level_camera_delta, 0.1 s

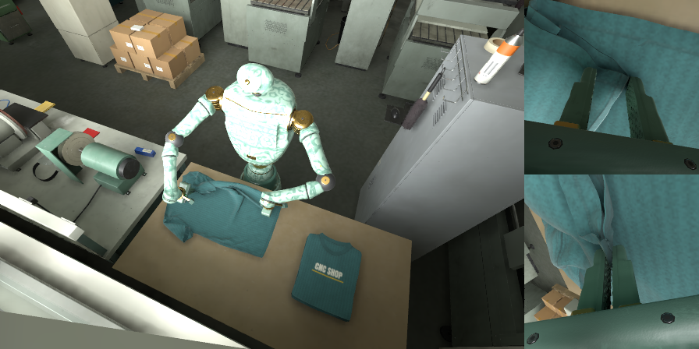R -391 1241 769, 25 77 59, -30 64 -71, 4. L 69 1259 650, 8 98 20, -36 21 -91, 30. Base. Camera 1283, 2 81 58, 100 -2 0

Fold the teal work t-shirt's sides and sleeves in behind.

R500500500500500500501 L501500501500500500490 B500500500
